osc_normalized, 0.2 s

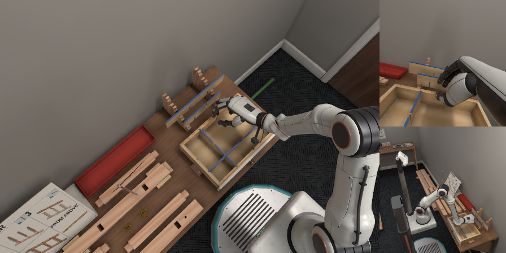R 613 -125 154, 39 37 -84, 92 -18 34, 22, tips 21 45 177, 34 88 178, 9 88 178, -14 57 94, -30 55 85. Base. Camera 403 268 1257, 23 -23 -94, -69 -73 1

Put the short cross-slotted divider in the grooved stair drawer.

[0.244, -0.004, -0.010, 0.005, -0.089, -0.027, 0.68, 0.000, 0.000, 0.000, 0.000, 0.000, 0.000, 0.000, 0.000, 0.000, 0.000, 0.000, 0.000, 0.000, 0.000, 0.000, 0.000, 0.000, 0.000]
